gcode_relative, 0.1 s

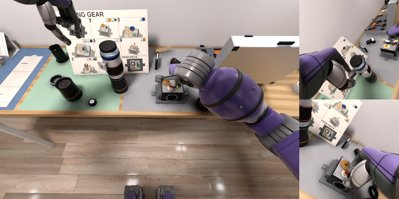R 466 -90 121, 2 1 -100, 100 -1 2, 11, tips 15 28 125, 15 65 125, 6 43 74, -10 40 66. L 480 220 323, 0 0 -100, -87 50 0, 11, tips 15 -28 124, 15 -65 126, 6 -44 74, -10 -40 66. Base. Head 0 57. Camera 136 0 525, 54 0 -84, 0 -100 0

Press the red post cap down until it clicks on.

T1 G91 G1 X0.0 Y-0.2 Z-2.2 A0.0 B0.0 C0.0 S11.5
T2 G91 G1 X0.0 Y0.0 Z0.0 A0.0 B0.0 C0.0 S11.6
